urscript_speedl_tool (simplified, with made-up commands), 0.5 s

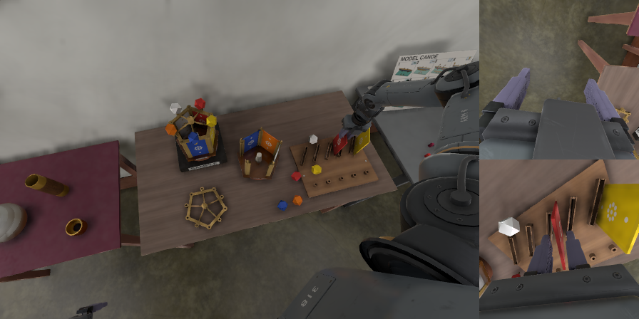R 480 830 484, 0 100 0, 99 0 -12, 26. L -414 761 -203, -1 100 0, -14 0 99, 94. Base. Camera 956, 0 92 40, 100 0 0

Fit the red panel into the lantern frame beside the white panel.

right: speedl(in_tool([0.000, 0.000, 0.001, 0.00, 0.02, 0.00]), a=5)
right: rq_move(255)
left: speedl(in_tool([0.000, 0.000, 0.000, 0.00, 0.00, 0.00]), a=5)
left: rq_move(0)
set_base([0.000, 0.000, 0.000])
